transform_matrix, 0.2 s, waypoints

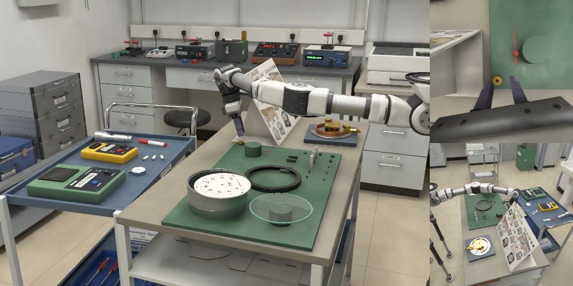R 847 -170 71, -25 -5 -97, -21 98 0, 34. Base. Camera 341 1399 632, 34 -87 -35, -93 -36 -2
matrix: -0.946 -0.210 -0.246 0.847 -0.204 0.978 -0.050 -0.170 0.251 0.003 -0.968 0.071; gripper: 0.034
base: 0.000 0.000 0.000

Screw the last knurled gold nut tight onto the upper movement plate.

matrix: -0.940 -0.241 -0.241 0.856 -0.235 0.971 -0.053 -0.179 0.246 0.007 -0.969 0.051
